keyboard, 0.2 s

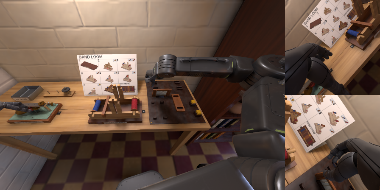R 45 344 428, 2 99 13, -39 -12 91, 26, tips 12 20 105, 20 58 105, 5 59 105, -9 34 56, -18 33 50. L -454 304 164, 0 100 0, -18 0 -98, 81, tips 13 10 103, 18 -89 104, 3 -90 105, -11 -90 102, -24 -88 86. Base. Head -14 46. Camera 541, 0 72 70, 100 0 0

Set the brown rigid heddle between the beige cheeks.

R> d35 f16 w21 i1 e8 j2
